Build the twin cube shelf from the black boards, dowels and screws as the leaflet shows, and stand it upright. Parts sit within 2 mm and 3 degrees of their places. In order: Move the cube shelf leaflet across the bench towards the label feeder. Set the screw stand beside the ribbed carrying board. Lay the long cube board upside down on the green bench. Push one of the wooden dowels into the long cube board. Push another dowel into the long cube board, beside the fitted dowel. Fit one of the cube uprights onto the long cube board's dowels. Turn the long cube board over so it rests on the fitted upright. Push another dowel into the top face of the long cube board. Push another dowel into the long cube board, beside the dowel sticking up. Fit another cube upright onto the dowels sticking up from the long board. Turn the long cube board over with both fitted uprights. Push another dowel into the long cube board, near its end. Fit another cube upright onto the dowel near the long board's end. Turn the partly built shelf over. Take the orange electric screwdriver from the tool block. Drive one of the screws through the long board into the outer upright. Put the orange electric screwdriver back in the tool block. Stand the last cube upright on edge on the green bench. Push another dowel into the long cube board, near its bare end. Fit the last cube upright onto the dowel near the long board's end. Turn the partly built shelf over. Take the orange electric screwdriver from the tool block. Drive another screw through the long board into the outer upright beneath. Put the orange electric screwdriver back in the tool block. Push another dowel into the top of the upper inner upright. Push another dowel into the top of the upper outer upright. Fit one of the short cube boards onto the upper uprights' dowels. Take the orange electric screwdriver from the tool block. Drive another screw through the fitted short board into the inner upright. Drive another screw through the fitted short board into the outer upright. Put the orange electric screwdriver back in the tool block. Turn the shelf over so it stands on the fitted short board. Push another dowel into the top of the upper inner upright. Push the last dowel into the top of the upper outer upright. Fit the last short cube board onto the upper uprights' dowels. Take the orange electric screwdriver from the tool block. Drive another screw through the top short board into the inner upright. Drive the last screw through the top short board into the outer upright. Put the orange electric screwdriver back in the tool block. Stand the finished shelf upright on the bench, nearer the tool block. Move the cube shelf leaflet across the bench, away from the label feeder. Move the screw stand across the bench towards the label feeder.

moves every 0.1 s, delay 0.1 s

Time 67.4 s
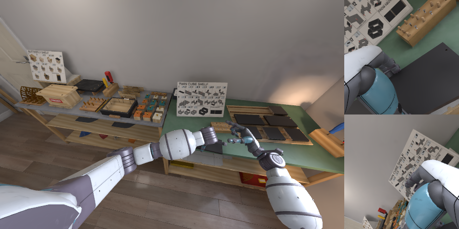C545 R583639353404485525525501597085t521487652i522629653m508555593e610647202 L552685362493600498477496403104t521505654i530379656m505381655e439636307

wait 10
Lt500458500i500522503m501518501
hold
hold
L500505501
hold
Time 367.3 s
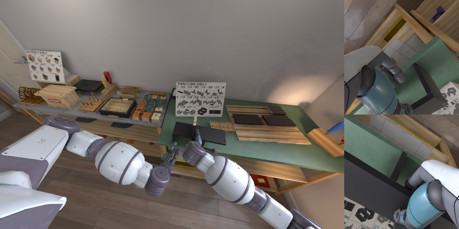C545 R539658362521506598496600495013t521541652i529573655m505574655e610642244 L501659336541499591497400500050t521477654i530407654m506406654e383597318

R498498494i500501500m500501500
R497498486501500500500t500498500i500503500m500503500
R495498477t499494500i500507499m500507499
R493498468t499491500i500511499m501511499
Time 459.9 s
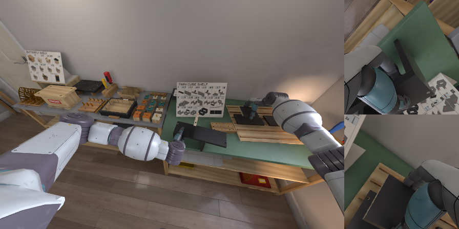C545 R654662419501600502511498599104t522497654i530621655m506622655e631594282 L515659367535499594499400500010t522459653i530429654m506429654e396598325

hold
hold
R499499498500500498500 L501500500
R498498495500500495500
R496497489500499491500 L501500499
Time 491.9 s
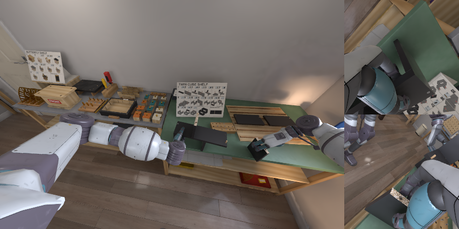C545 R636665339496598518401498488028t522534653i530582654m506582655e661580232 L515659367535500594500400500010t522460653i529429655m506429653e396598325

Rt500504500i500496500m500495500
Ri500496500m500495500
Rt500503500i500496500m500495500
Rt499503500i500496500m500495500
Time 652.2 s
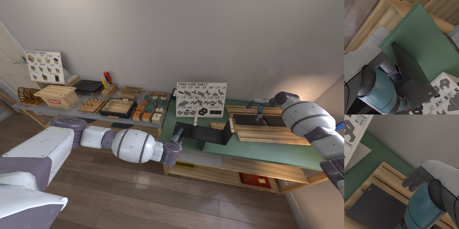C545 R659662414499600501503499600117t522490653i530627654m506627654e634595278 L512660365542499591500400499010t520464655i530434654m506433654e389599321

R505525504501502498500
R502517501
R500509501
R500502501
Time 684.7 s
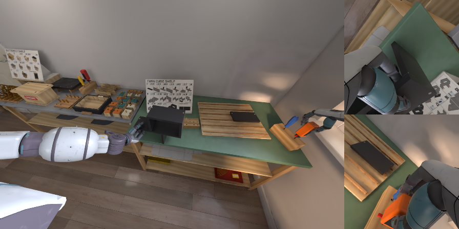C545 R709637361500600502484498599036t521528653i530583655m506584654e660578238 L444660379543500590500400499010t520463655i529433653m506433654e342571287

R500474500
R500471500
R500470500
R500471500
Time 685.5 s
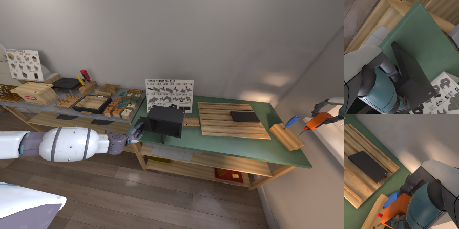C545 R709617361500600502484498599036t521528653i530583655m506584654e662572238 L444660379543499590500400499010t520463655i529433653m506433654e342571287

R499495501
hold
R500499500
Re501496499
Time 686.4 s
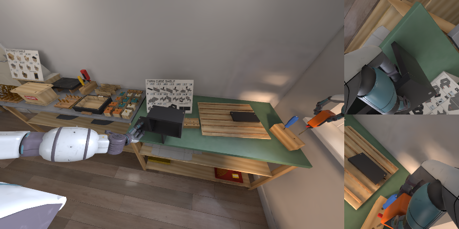C545 R709614361500600502484498599036t521528653i530583655m506584654e662570238 L444660379543500590500400499010t520463655i529433653m506433654e342571287

L502501500 B500502500
L503501500 B500503500
L504501500 B500504500
L505501499 B500505500
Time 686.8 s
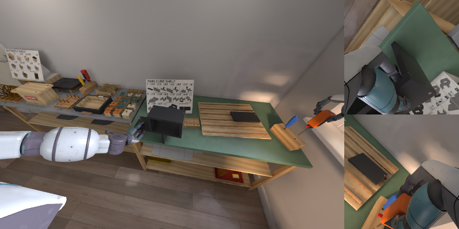C545 R709614361500600502484498599036t521528653i530583655m506584654e662570238 L445660379543499590500400499010t520463655i529433653m506433654e342571288

L506501499 B500506500
L507501499 B500507500
L508501499 B500508500
L509501499 B500508500
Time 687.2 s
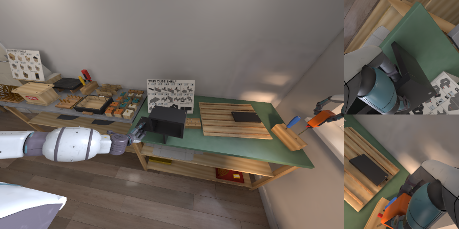C545 R709614361500600502484498599036t521528653i530583655m506584654e663570238 L447660378543499590500400499010t520463655i529433653m506433654e343572289

L510501499 B500509500
L511501498 B500510500
L512501498 B500511500
L512501498 B500512500
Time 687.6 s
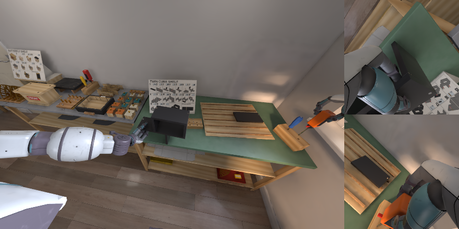C545 R709614361500600502484498599036t521528653i530583655m506584654e663570238 L451660378542499591500400499010t520463655i529433653m506433654e345574291

L513501498 B500513500
L514501498 B500514500
L515501498 B500514500
L515501498 B500515500
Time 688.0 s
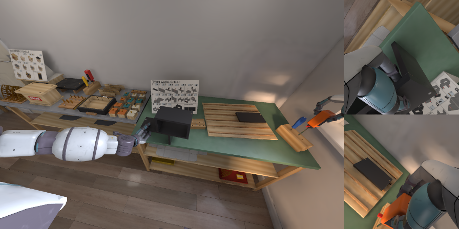C545 R709614361500600502484498599036t521528653i530583655m506584654e663570238 L457660377543499590500400499010t520463655i529433653m506433654e348576293

L516501497 B500515500
L516501497 B500516500
L517501497 B500516501
L517501497 B500517500
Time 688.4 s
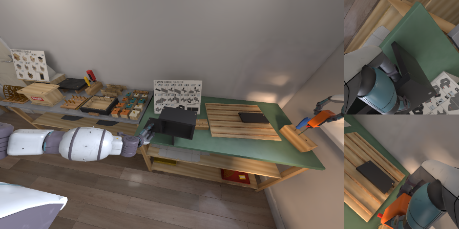C545 R709614361500600502484498599036t521528653i530583655m506584654e663570238 L463660376543499590500400499010t520463655i529433653m506433654e351578296

L517501497 B500517500
L517501497e511505512 B500517500
L518501497 B500518501
L519501497 B500518500
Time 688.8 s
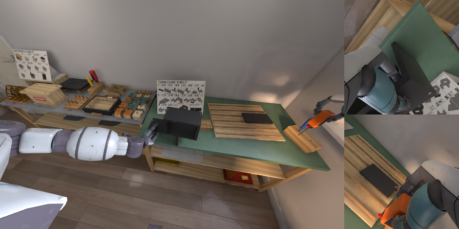C545 R709614361500600502484498599036t521528653i530583655m506584654e663570238 L470660375543499590500400499010t520463655i529433653m506433654e355581301

L518501497 B500518500
L518500497 B500518500
L519500497 B500519500
L519501497 B500519500
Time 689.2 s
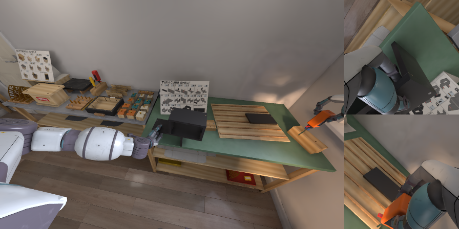C545 R709614361500600502484498599036t521528653i530583655m506584654e662570238 L478660373543499590500400499010t520463655i529433653m506433654e361585306

L518501497 B500518500
L518501497 B499518500
L518500497 B499518500
L518500496 B500518500
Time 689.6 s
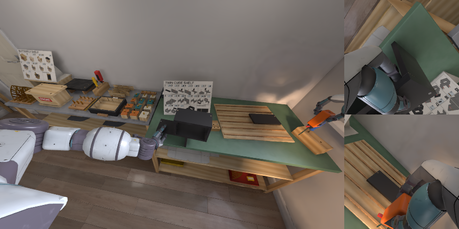C545 R709614361500600502484498599036t521528653i530583655m506584654e663570237 L485660372543499590500400499010t520463655i529433653m506433654e366588308

L517501496 B500517500
L517501497 B500517501
L517500497e514505510 B500517501
L517500497 B500517500
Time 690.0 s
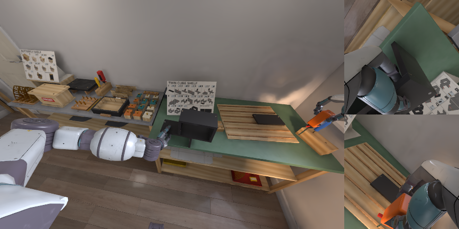C545 R709614361500600502484498599036t521528653i530583655m506584654e663570237 L492660371543499590500400499010t520463655i529433653m506433654e371591312

L515501497 B500516500
L515501497 B500515500
L514500497 B500515500
L514500497 B500515500
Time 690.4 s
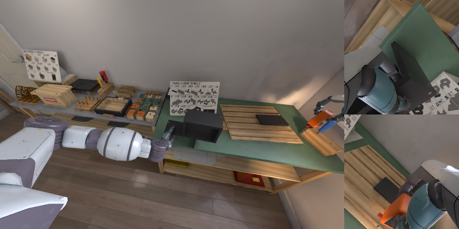C545 R709614361500600502484498599036t521528653i530583655m506584654e662570238 L499660370543499591500400499010t520463655i529433653m506433654e377594316

L513500498t500481495m500506497 B500514500
L512500498 B500513500
Rt506541486m501486495 L511500498 B500512500
L511501498 B500511500
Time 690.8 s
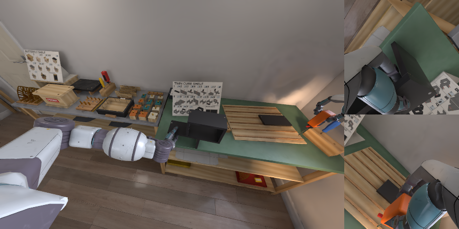C545 R709614361500600502484498599036t521528653i530583655m506584654e663570237 L504660369543499590500400500010t519463655i529433653m506433654e381596317

L510501498 B500510500
L509500498 B500510500
L509500498 B500509500
L508500498 B500508500
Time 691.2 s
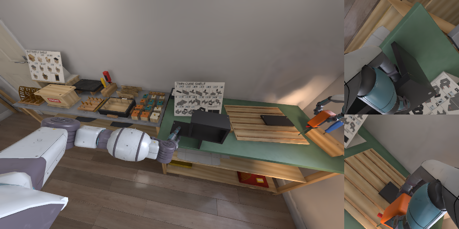C545 R709614361500600502484498599036t522528653i531583655m506584654e662570237 L509660368543499591500400499010t519463655i529433653m506433654e385598319

L507500499 B500507500
L506500499 B500506500
L505500499 B500505500
L504500499 B500504500
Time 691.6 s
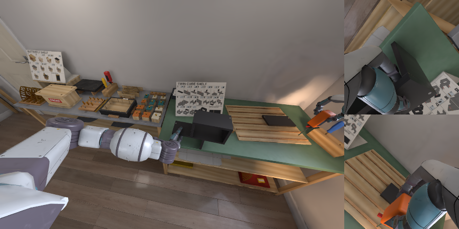C545 R709614361500600502484498599036t522528653i531583655m506584654e662570238 L511660368542499591500400499010t519463655i529433653m506433654e387599320

L503500499 B500504500
hold
hold
hold
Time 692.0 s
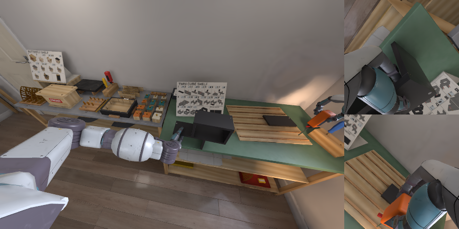C545 R709614361500600502484498599036t522528653i531583655m506584654e663570237 L512660367543499590500400500010t519463655i529433653m506433654e388599320

hold
R495499501 L500500500
R488499503
R477499506
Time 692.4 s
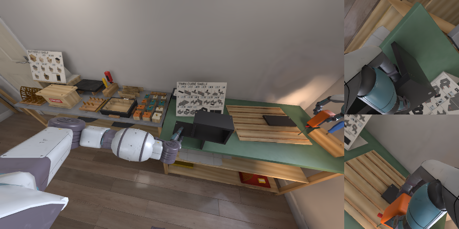C545 R707614362500600502484498599036t522528653i531583655m506584654e662570237 L512660368542499591500400499010t519463655i529433653m506433654e388599320

R469500508
R460501510
R455501511
R451501512
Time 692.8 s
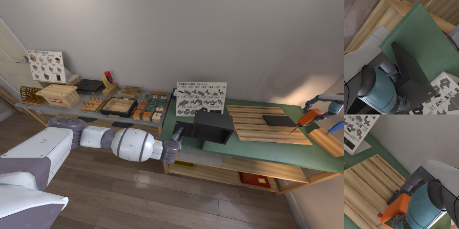C545 R694615365501600502484498599036t522528653i531583655m506584654e663571234 L512660368542499591500400499010t519463655i529433653m506433654e388600320

R451501513
R451501513500499501500e499502501
R451502513e499502503
R451501513e498504505
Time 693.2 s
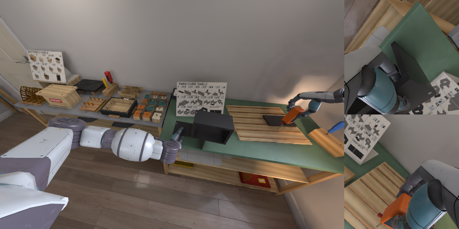C545 R675616370500600501483499599036t522528653i531583655m506584654e663572233 L512660368542499591500400499010t519463655i529433653m506433654e388600320

R451502512e497506507 Lt502481495
R452501513e496506509
R452501513
R451501513500500501500
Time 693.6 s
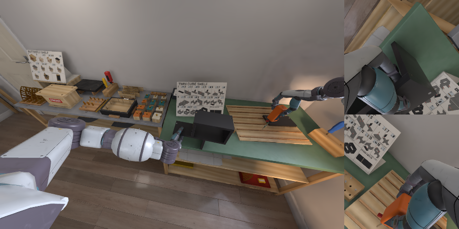C545 R652617376500600502483498599036t522528653i531583655m506584654e661575238 L512660368542499591500400499010t520463655i529433653m506433654e388600320

R451501512
R452501512
R451501513501499501500
R451501513
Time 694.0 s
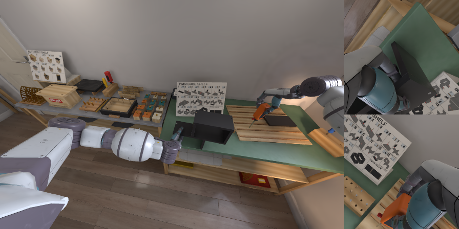C545 R635618381499600501483498599036t522528653i531583655m506584654e659578242 L512660368542499591500400499010t520463655i529433653m506433654e388600320

R451502512
R452502512e489509522
R454502512e489508523
R460504511
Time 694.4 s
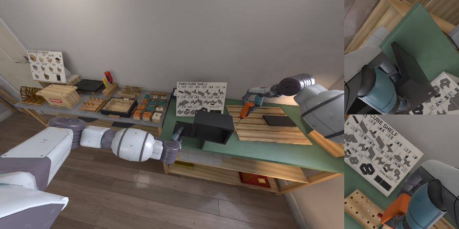C545 R615619386499600502483498598036t522528653i531583655m506584654e655583251 L512660368542499591500400499010t520463655i529433653m506433654e388600320

R468509508
R480510505
R489510502
R496507500
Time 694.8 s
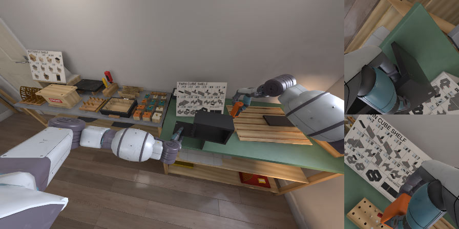C545 R603623389499600502483498598036t522528653i531583655m506584654e651587257 L512660367543499591500400499010t520463655i529433653m506433654e388599320

R499503500
R500500500
hold
hold
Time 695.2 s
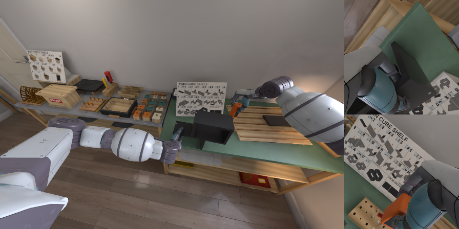C545 R602624389498600502483498598036t522528653i531583655m506584654e650588257 L512660367543499591500400499010t520463655i529433653m506433654e388599320

hold
R500501500499500500500
R499505501
R498509501499500499500
R498510501499500499500
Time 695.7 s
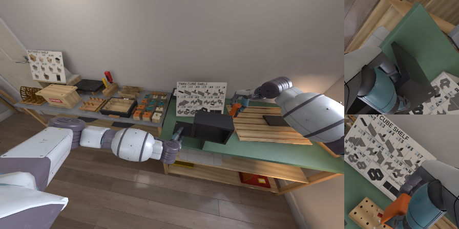C545 R602626389498600501483499598036t522528653i531583655m506584654e650588258 L512660367542499591500400499010t520463655i529433653m506433654e388599320

R499508500
R500507500499500500500
R500505500
R500504500
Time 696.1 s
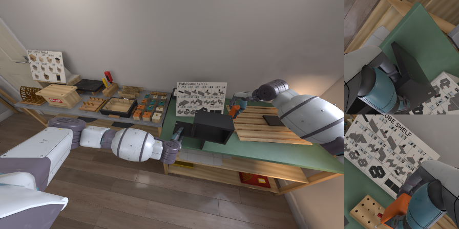C545 R602630389499600500483500598036t522528653i531583655m506584654e649590258 L512660367542499591500400499010t520463655i529433653m506433654e388599320

R500503500
R500503500
R500503500
R500504500
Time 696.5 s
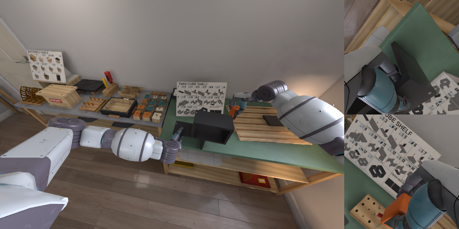C545 R602631390499600500483500598036t522528653i531583655m506584654e649590258 L512660368542499591500400499010t520463655i529433653m506433654e388600320

hold
hold
hold
hold
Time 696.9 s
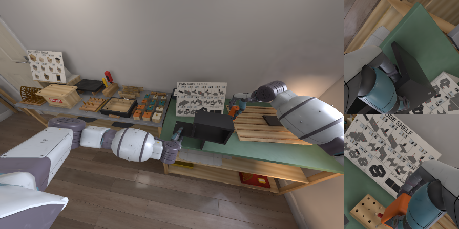C545 R602631390499600500483500598036t522528653i531583655m506584654e649591258 L512660368542499591500400499010t520463655i529433653m506433654e388600320

hold
R500500500
R500497500
R500492500
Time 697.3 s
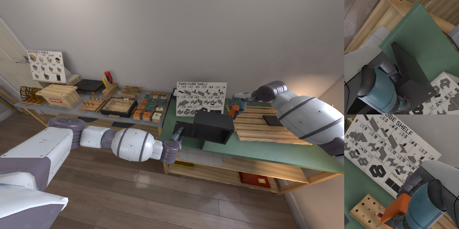C545 R602631389499600500483500598036t522528653i531583655m506584654e649591258 L512660367542500591500400500010t520463655i529433653m506433654e388600320

R500487500
R500484500
R500485500
R500485500
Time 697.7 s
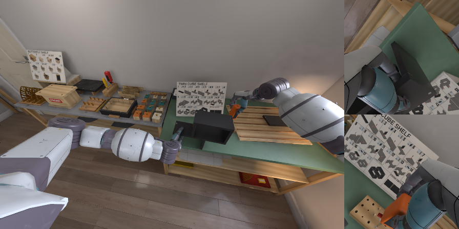C545 R602626389499600500483500598036t522528653i531583655m506584654e649589259 L512660367543499591500400499010t520463655i529433653m506433654e388599320

R500484500
R500480500
R500477500
R500478500e502489503
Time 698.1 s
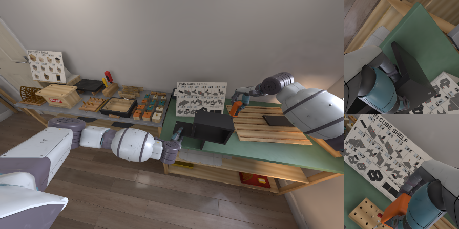C545 R602620389499600500483500598036t522528653i531583655m506584654e649587259 L512660367542499591500400499010t520463655i529433653m506433654e388599320

R500483500
R500491500
R499497500
hold
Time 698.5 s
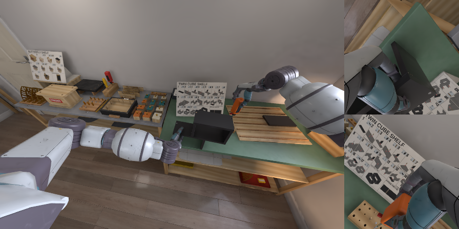C545 R602615390499600500483500598036t522528653i531583655m506584654e650584261 L512660368542499591500400499010t520463655i529433653m506433654e388599320

R500498500
hold
hold
R499494500
R498486499
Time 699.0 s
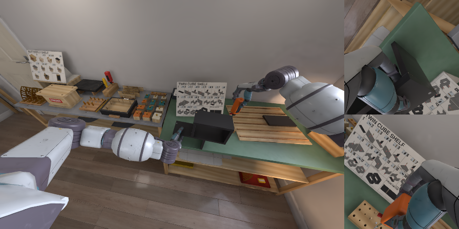C545 R602615390499600499483500598036t522528653i531583655m506584654e650584261 L512660368542499591500400499010t520463655i529433653m506433654e388599320

R494474499
R489466497
R481458496
R475453495
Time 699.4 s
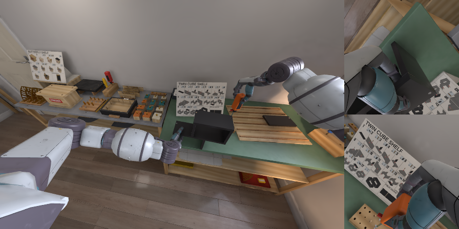C545 R598602389499600500483500598036t522528653i531583655m506584654e650581264 L512660368542499591500400499010t520463655i529433653m506433654e388599320

R472451494
R470452494e495483520
R469454493
R467455493
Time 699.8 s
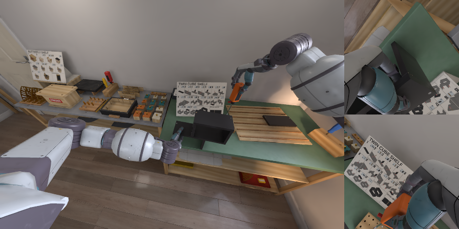C545 R586582386499600500483500598036t522528653i531583655m506584654e647574272 L512660368542499591500400499010t520463655i529433653m506433654e388600320

R466455493
R464457493
R461461492
R457466491
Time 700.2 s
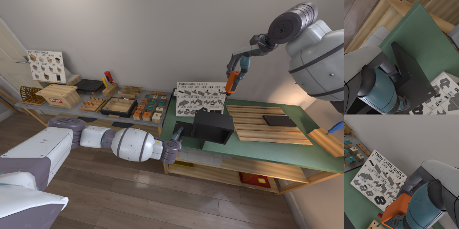C545 R573567383499600500483500598036t522528653i531583655m506584654e644570280 L512660368542499591500400499010t520463655i529433653m506433654e388600320

R454472490e482485526
R452477489e481487526
R450484489e479491525
R451493489499500501500e478496524
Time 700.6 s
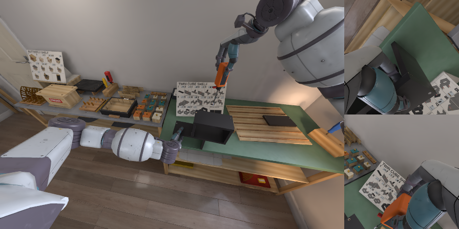C545 R552556378499600500483500598036t522528653i531583655m506584654e634563294 L512660368542499591500400499010t520463655i529433653m506433654e388600320

R458501491
R467508493
R480513495
R490512497
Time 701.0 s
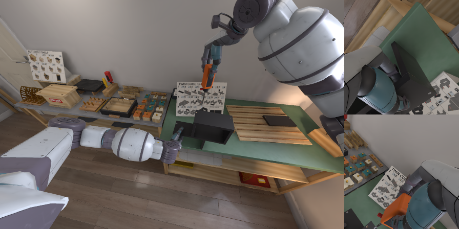C545 R537559375498600499483501598036t522528653i531583655m506584654e627565299 L512660368543499591500400499010t520463655i529433653m506433654e388600320

R498508499
R500504500
R500501500
hold
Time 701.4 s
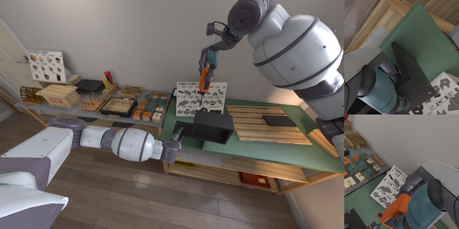C545 R537562375498600499483501598036t522528653i531583655m506584654e627566299 L512660368542499591500400499010t520463655i529433653m506433654e388599320

hold
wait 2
R498501500
R495502500501500500500
R493503500
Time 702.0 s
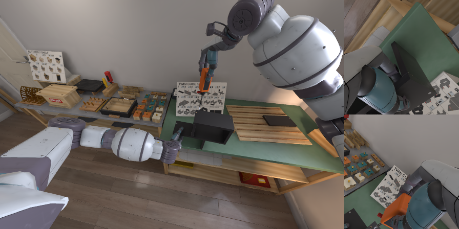C545 R536562375498600499483501598036t522528653i531583655m506584654e627567299 L512660368542499591500400499010t520463655i529433653m506433654e388599320

R494503500
R496503500
R498503500
R499502500
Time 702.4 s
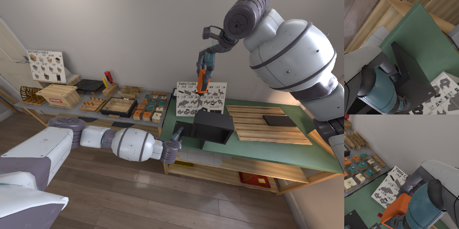C545 R534564375498600500483500598036t522528653i531583655m506584654e626568300 L512660368543499591500400499010t520463655i529433653m506433654e388599320

hold
hold
hold
R500499499
R500500498
